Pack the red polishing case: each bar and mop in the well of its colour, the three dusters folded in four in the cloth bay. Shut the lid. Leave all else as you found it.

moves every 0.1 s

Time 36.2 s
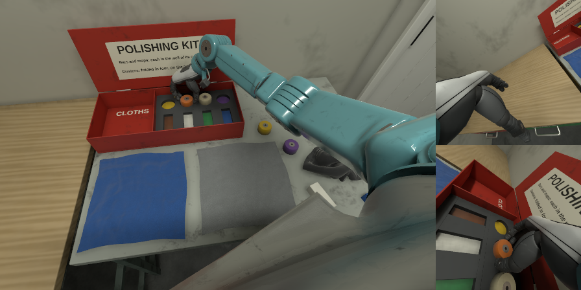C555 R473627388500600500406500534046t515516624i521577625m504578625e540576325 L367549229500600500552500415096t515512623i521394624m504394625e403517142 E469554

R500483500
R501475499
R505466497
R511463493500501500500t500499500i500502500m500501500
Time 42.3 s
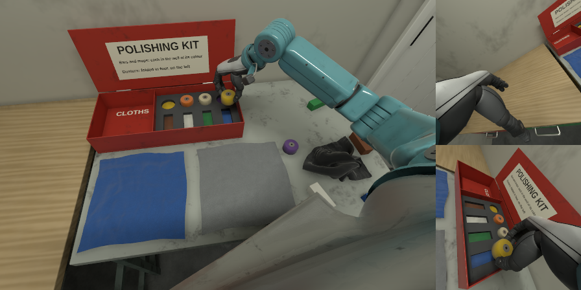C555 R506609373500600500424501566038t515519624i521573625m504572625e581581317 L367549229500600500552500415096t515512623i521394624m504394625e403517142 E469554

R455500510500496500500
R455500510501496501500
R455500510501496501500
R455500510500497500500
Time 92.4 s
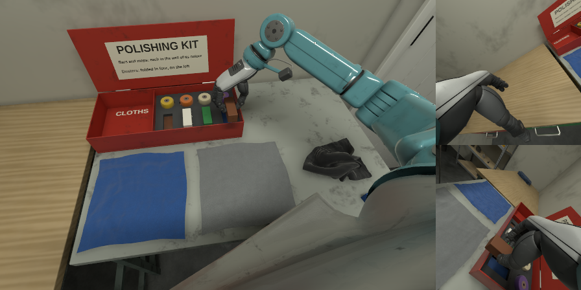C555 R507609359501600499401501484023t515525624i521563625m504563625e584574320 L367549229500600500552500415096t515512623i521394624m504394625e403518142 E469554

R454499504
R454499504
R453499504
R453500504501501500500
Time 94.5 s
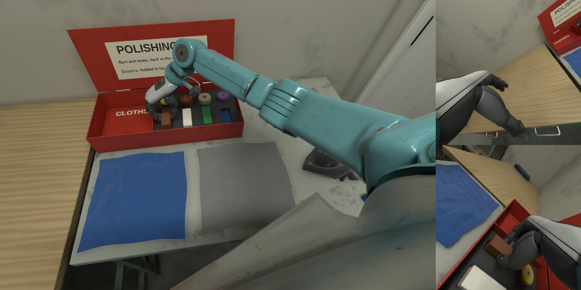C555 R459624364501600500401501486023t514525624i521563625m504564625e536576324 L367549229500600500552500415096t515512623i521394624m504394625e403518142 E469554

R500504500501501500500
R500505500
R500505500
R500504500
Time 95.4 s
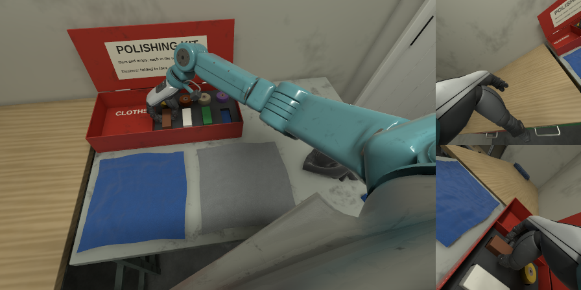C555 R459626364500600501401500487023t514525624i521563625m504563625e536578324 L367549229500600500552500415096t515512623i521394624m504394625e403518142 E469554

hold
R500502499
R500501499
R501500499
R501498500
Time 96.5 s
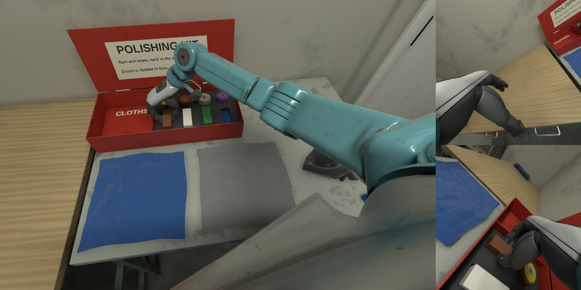C555 R459626364501600501401501487023t515525624i521563625m504564626e536578324 L367549229500600500552500415096t515512623i521394624m504394625e403518142 E469554

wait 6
R501501500
hold
hold
R501500500
hold
Rt502511497i500493498
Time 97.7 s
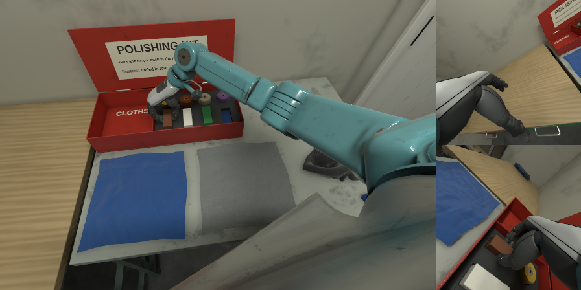C555 R460626364501600501401501487023t515525624i521563625m504564626e537578324 L367549229500600500552500415096t515512623i521394624m504394625e403518142 E469554

Rt501504499i500498499m500499499
Rt500499500i500501500m500501500
R501500500t500499500i500501500
Rm500501500
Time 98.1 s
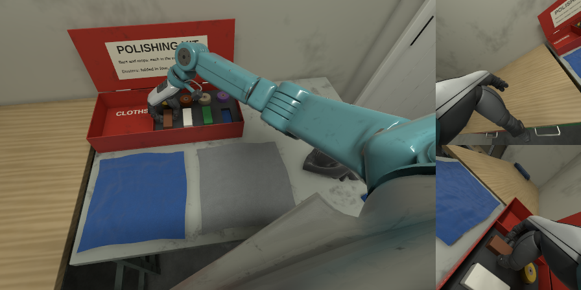C555 R460626364501600501401501487027t515523624i521565626m504565626e537578324 L367549229500600500552500415096t515512623i521394624m504394625e403518142 E469554

R500499500t500499500i500501500m500501500
Rt500497500i500503500m500503500
Rm500504500
Rt500498500
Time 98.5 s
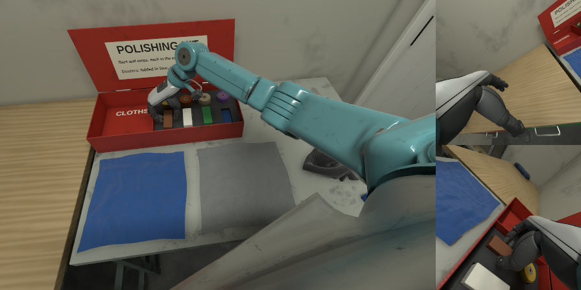C555 R460626364501600501401501487031t514521624i521567626m504566626e537578324 L367549229500600500552500415096t515512623i521394624m504394625e403518142 E469554

Rt500501500
Rm500504500
Rm500504500
hold
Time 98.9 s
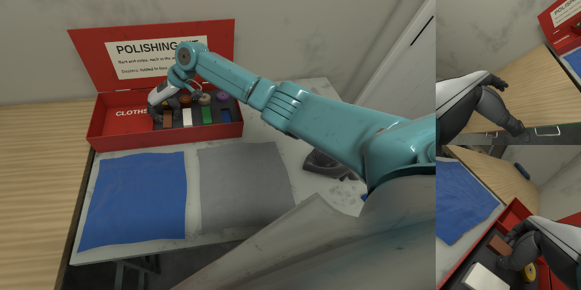C555 R460626364501600501401501487031t515522624i521568626m504568625e537578324 L367549229500600500552500415096t515512623i521394624m504394625e403518142 E469554

Rm500504501
Rm500504501
hold
hold
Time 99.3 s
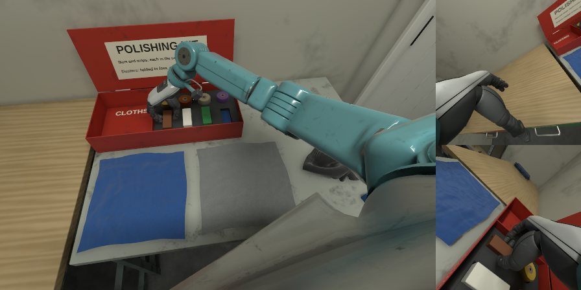C555 R460626364501600501401501487031t515522624i521568626m504569626e537578324 L367549229500600500552500415096t515512623i521394624m504394625e403518142 E469554

hold
hold
hold
hold
Rm501503502
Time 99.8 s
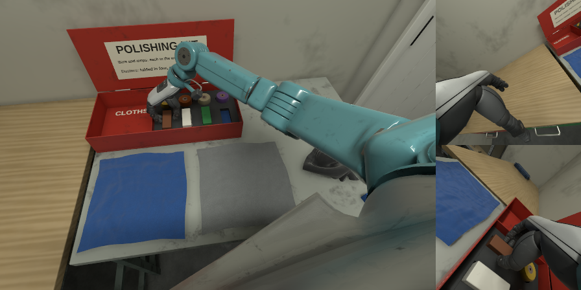C555 R460626364501600501401501487032t515522624i521569626m504569626e537578324 L367549229500600500552500415096t515512623i521394624m504394625e403518142 E469554

hold
Ri499499499
Rm500502500
Rm500501500
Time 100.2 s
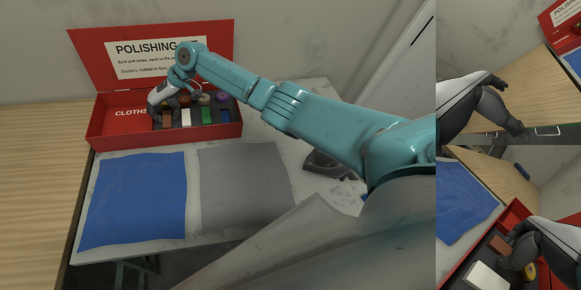C555 R460626364501600501401501487032t515522624i520568625m505570627e537578324 L367549229500600500552500415096t515512623i521394624m504394625e403518142 E469554

hold
R500499500m500501500
R501497500i500499500
R501493500m499500499
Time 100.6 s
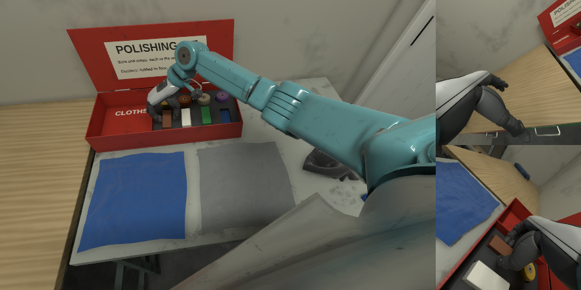C555 R460625364501600501401501487032t515522624i520568625m505571627e537577324 L367549229500600500552500415096t515512623i521394624m504394625e403518142 E469554

R502487500m499499499
R503479499
R506468497t500501500i501502501m500501500
R514466493500502500500
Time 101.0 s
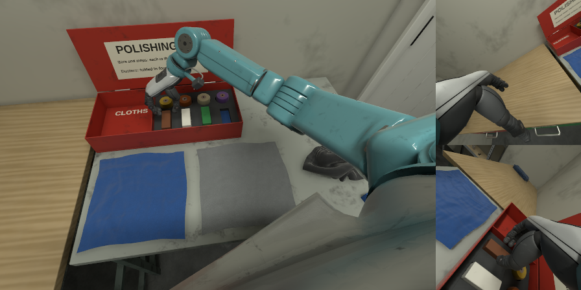C555 R462615363501600501401501488032t515522624i521569626m504570626e540576326 L367549229500600500552500415096t515512623i521394624m504394625e403518142 E469554

R527476488500506499500i501502500
R538490484499510499500i500502500e548508497
R542498483499512499500
R543501483499511500500t500499500m500501499
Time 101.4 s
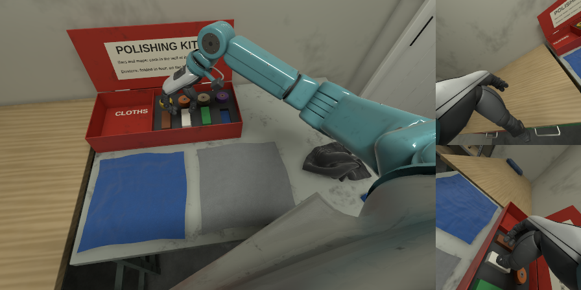C555 R477611357502600501400502502033t515523624i521571626m504571626e557579325 L367549229500600500552500415096t515512623i521394624m504394625e403518142 E469554

R543502483499511500500
R543501483499511499500i500501500
R543501483499511499500m500501500
R542501483499510499500t500499500i500502500
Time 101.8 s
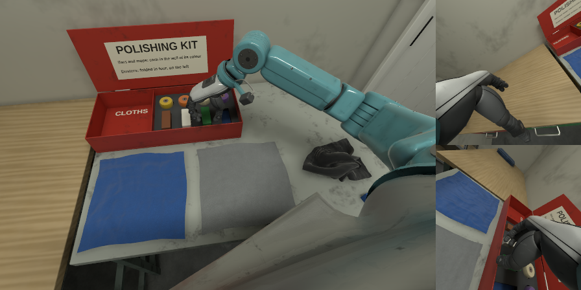C555 R495611350503600500402503518035t515522624i521572626m504572625e578580319 L367549229500600500552500415096t515512623i521394624m504394625e403518142 E469554

R543502484499510499500
R543502484499511499500t500498500m500501500
R543502484499511499500
R542502484499511499500i500501500m500502500
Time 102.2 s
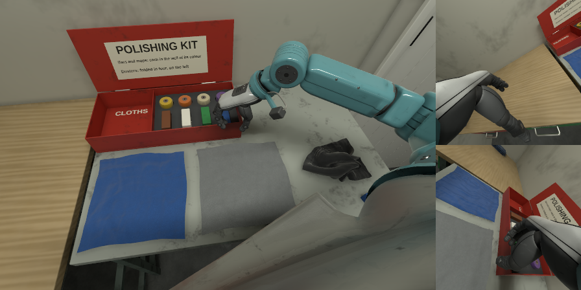C555 R513612343504600499406504533037t515521624i521573626m504573625e598572311 L367549229500600500552500415096t515512623i521394624m504394625e403518142 E469554

R541501484499511500500m500501500
R539501486499510500500t501499500m500501500
R531501488500508499500e523423498
R523502490500506499500e504411509
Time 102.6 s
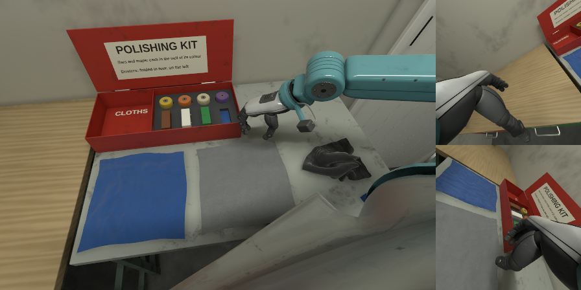C555 R527612338504600498411504545039t515520624i521574626m504574625e613548306 L367549229500600500552500415096t515512623i521394624m504394625e403518142 E469554

R520501490499505499500t500499500e492419510
R524500490499505500500i500501500m500501500e494438499
R533500488499508500500
R541501485499510500500t500499500i500501500m500501500
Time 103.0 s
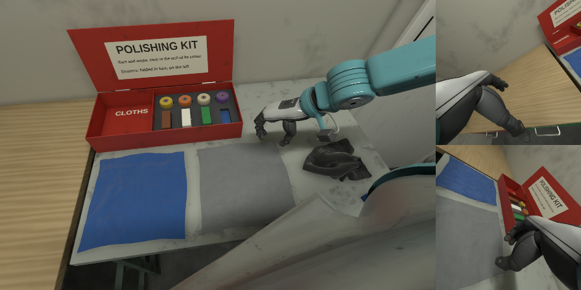C555 R539613333504600497415505553040t515519624i521575626m504575625e611520306 L367549229500600500552500415096t515512623i521394624m504394625e403518142 E469554

R543502483499511499500m500501500
R543502483499511499500t500498500i500501500m500501500
R544502482499512499500
R544502482499512499500i500502500m500501500
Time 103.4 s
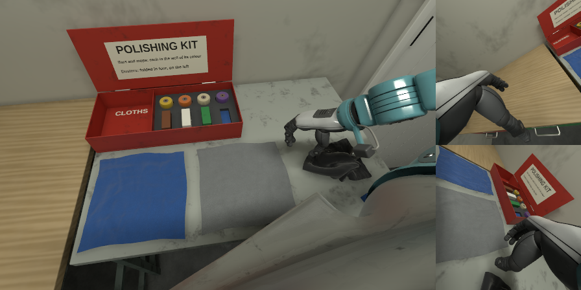C555 R557613326503600496425505566043t515518624i521576626m504576625e616511292 L367549229500600500552500415096t515512623i521394624m504394625e403518142 E469554

R544503482499511498500
R544503482499511498500t500499500m500501500
R544502483499511499500m500501500
R543502483499511499500t500498500i500501500m500502500
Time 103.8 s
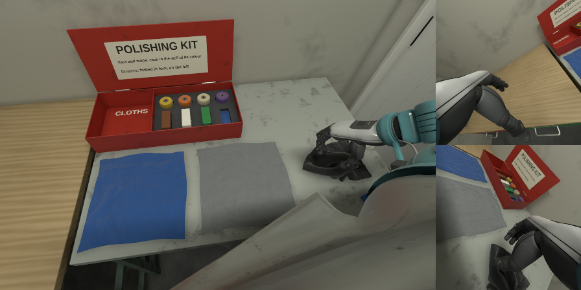C555 R575614319504600495437507577045t515517624i521577626m504577625e620507276 L367549229500600500552500415096t515512623i521394624m504394625e403518142 E469554

R543502483499511499500m500501500
R543502483499511499500i500501500m500501500
R544501483499511499500
R543502483499511499500t500499500i500502500m500501500
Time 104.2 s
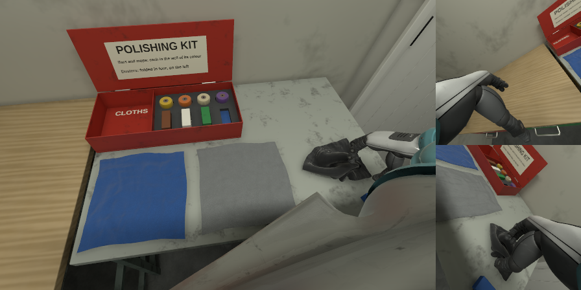C555 R593614312504600493450508586047t515516624i521578626m504578625e621505262 L367549229500600500552500415096t515512623i521394624m504394625e403518142 E469554

R543504484499512499500m500501500
R540509485499512499500t500499500
R532520488500508499500
R522531491500504499500
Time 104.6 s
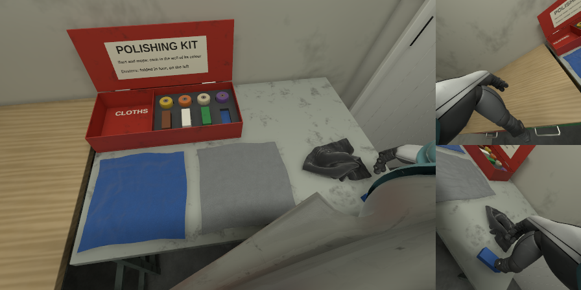C555 R608620306503600492462508592049t515515624i521579626m504579625e621507253 L367549229500600500552500415096t515512623i521394624m504394625e403518142 E469554

R511535496
R503533499
R500527500
R500521500
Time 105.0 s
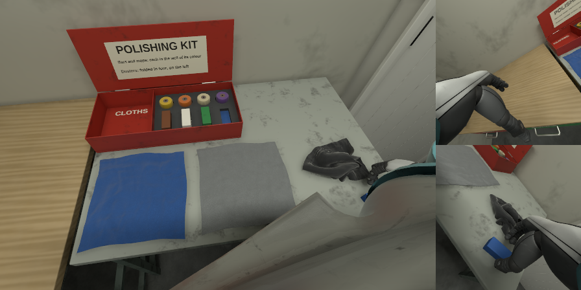C555 R609633305504600492463509592049t515515624i521579626m504579625e626521252 L367549229500600500552500415096t515512623i521394624m504394625e403518142 E469554

R500514500500500500500
R500508500
R500503500
R500501500
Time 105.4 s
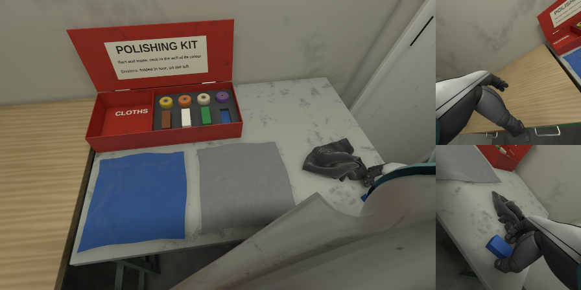C555 R609636306504600492463509592049t515515624i521579626m504579625e626525252 L367549229500600500552500415096t515512623i521394624m504394625e403518142 E469554

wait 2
Rt500504500i500496500m500497500
Rt500505500i500495500m500495500
Rt500505500i500494500m500495500
Rt500504500i500494500m500495500
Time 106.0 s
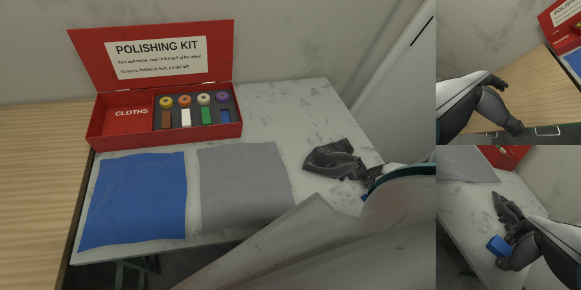C555 R609636306504600492463509592040t515519624i521574626m504574625e626525252 L367549229500600500552500415096t515512623i521394624m504394625e403518142 E469554

Rt500504500i500493500m500495500
Rt500504500i500493500m500495500
Rt500504500i500493500m500495500
Rt500504500i500493500m500495500
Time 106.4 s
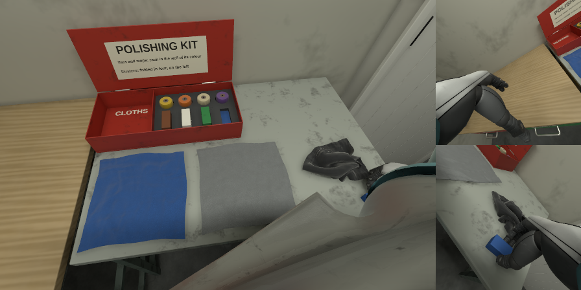C555 R609636306504600492463509592028t515524624i521566626m504568625e626525252 L367549229500600500552500415096t515512623i521394624m504394625e403518142 E469554

Rt500504500i500493500m500495500
Rt500500499i500499499m500495500
Rm500495500
Rt500502500i500498499m500499500
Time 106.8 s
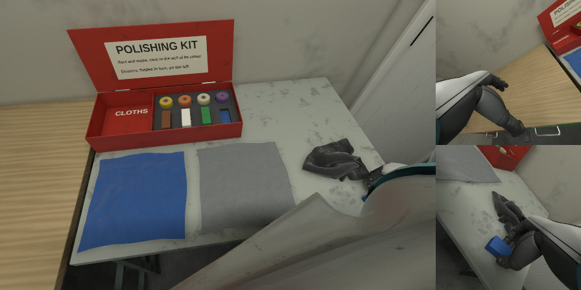C555 R609636306504600492463509592026t515522624i521564625m504563626e626525252 L367549229500600500552500415096t515512623i521394624m504394625e403518142 E469554

Rt501508499i500493499m500499499
Rt501514498i499490498m500498499
Rt501516496i499489497m500497498
Rm500496498
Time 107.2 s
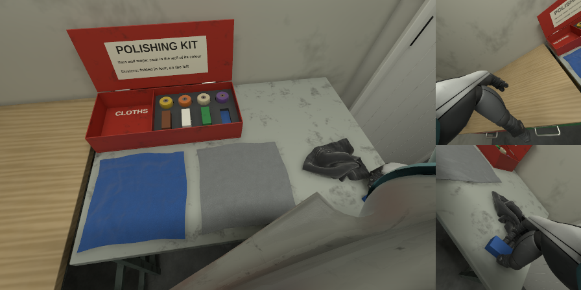C555 R609636306504600492463509592023t515524624i521562626m504564625e626525252 L367549229500600500552500415096t515512623i521394624m504394625e403518142 E469554

hold
hold
Rt501510498i500492498m500497499
Rt500503500i500498500m500499500
Rt500499500i500501500m500501500
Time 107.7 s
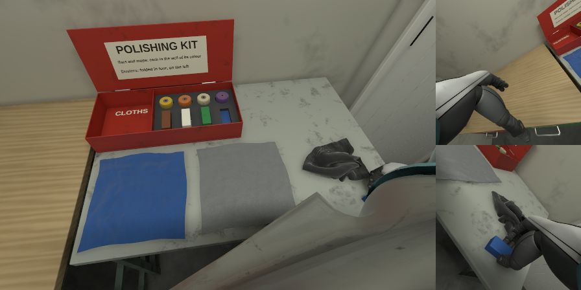C555 R609636306504600492463509592025t514523624i521563626m504564625e626525252 L367549229500600500552500415096t515512623i521394624m504394625e403518142 E469554

Rt500499500i500502500m500502500
Rt500499500i500502500m500502500
Rt500498500i500502500m500503500
hold
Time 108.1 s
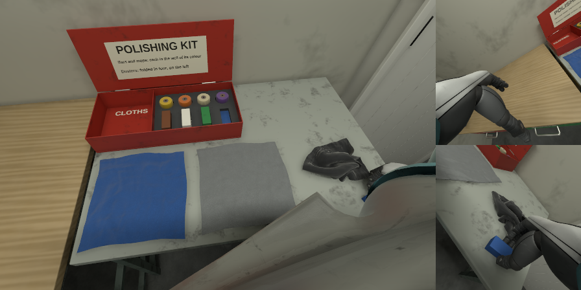C555 R609636306504600492463509592029t514521624i521565626m504566625e626525252 L367549229500600500552500415096t515512623i521394624m504394625e403518142 E469554

hold
Rt501501500i500505500m500502500
Rt501503500i500504500
hold
Rt500503500
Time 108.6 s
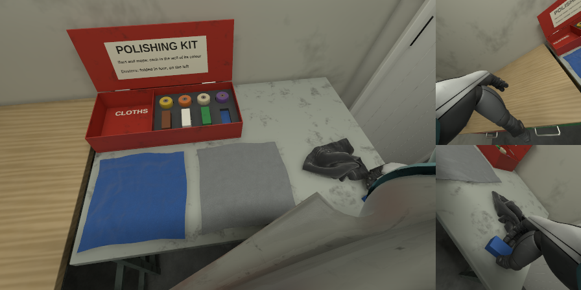C555 R609636306504600492463509592031t515522625i521569626m504569625e626525252 L367549229500600500552500415096t515512623i521394624m504394625e403518142 E469554

hold
hold
hold
hold
R500501500
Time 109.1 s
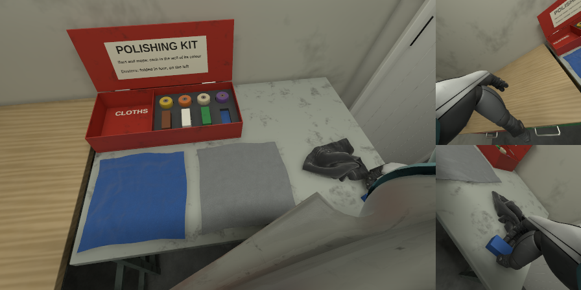C555 R609636306504600492463509592030t515524625i521569626m504569625e626525252 L367549229500600500552500415096t515512623i521394624m504394625e403518142 E469554

hold
R500502500
hold
hold
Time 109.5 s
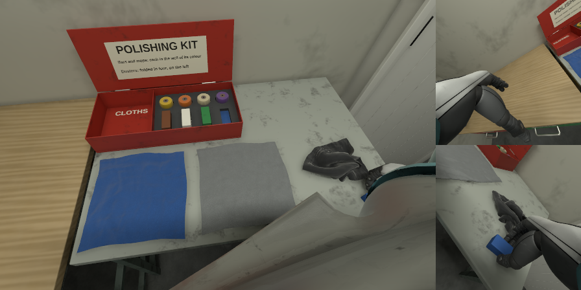C555 R609637305504600492463509592030t515524625i521569626m504569625e627525252 L367549229500600500552500415096t515512623i521394624m504394625e403518142 E469554

hold
Rt500505500i500493499m500495500
hold
Rt500502500i500493500m500495500
Rt500504499i500498500m500500499
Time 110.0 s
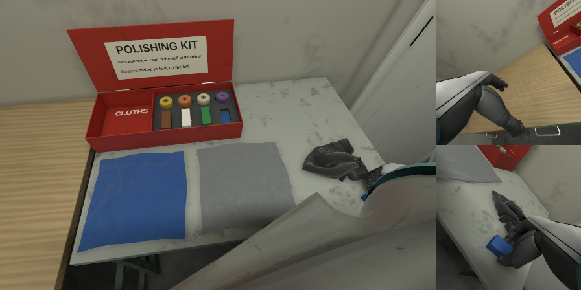C555 R609637306504600492463509592025t515525625i521565626m504566626e627525252 L367549229500600500552500415096t515512623i521394624m504394625e403518142 E469554

Rt501510498i500496499m501499499
R500501500t502516496i499493497m501498498
Rm500496499
Rt501515496i499490497m500495499
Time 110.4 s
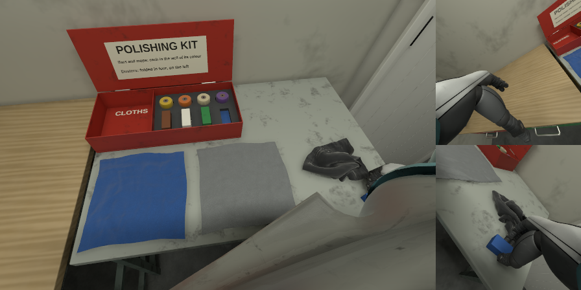C555 R609637306504600492463509592024t515527624i521565625m504566625e627526252 L367549229500600500552500415096t515512623i521394624m504394625e403518142 E469554

hold
hold
R500494500
R500486500
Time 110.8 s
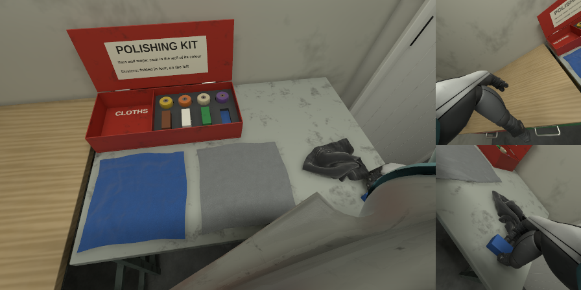C555 R609636306504600492463509592023t515527624i521565626m504566625e626525252 L367549229500600500552500415096t515512623i521394624m504394625e403518142 E469554

R500474500
R499463501
R496458503
R491459507500499500500
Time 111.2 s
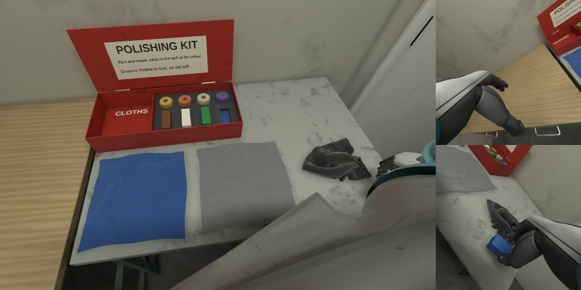C555 R609623306504600492463509592023t515527624i521565626m504566626e623511253 L367549229500600500552500415096t515512623i521394624m504394625e403518142 E469554

R484468512500494500500
R478478517500488500500
R472488522500485501500
R468494525500484501500
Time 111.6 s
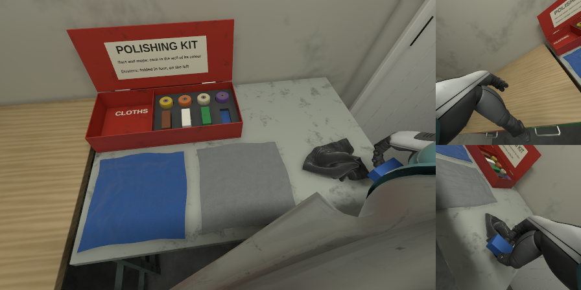C555 R600612313505600492450509586023t515527624i521565626m504566626e619501261 L367549229500600500552500415096t515512623i521394624m504394625e403518142 E469554

R465496527500484500500
R464497527500484500500
R464497527500484500500
R464497528501484501500
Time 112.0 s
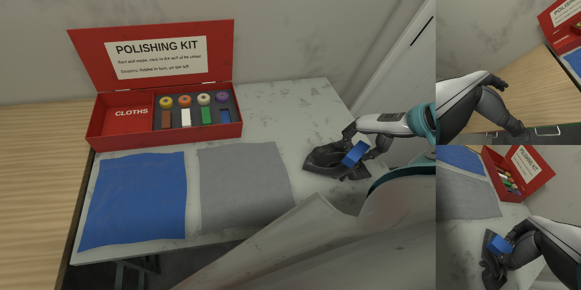C555 R586611324507600493432510572023t515527624i521565626m504566626e616499278 L367549229500600500552500415096t515512623i521394624m504394625e403518142 E469554

R464497528501484501500
R464497527501484500500
R464497527500484500500
R462497526500484501500
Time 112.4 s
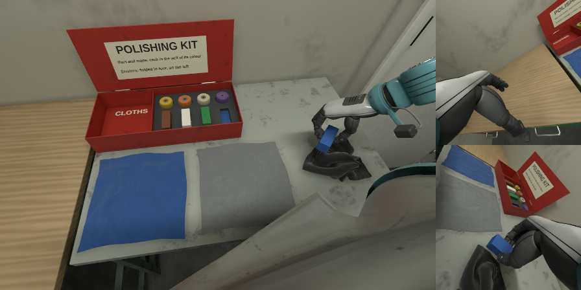C555 R571610335508600495417510555023t515527624i521565626m504566626e608499295 L367549229500600500552500415096t515512623i521394624m504394625e403518142 E469554

R462497525500485501500
R462498525501486500500
R461498524501487500500
R460498523500487500500
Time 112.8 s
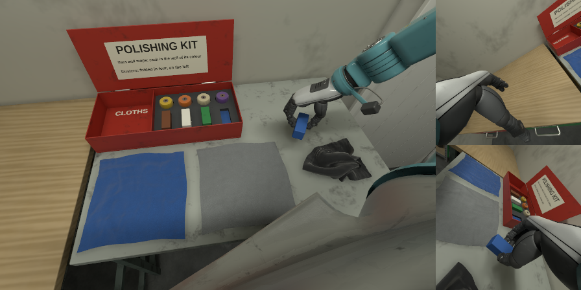C555 R555610345509600496407510537023t515527624i521565626m504566626e597499310 L367549229500600500552500415096t515512623i521394624m504394625e403518142 E469554

R460499523500487501500
R460499523500488501500
R460499522500488501500
R459499521500488500500
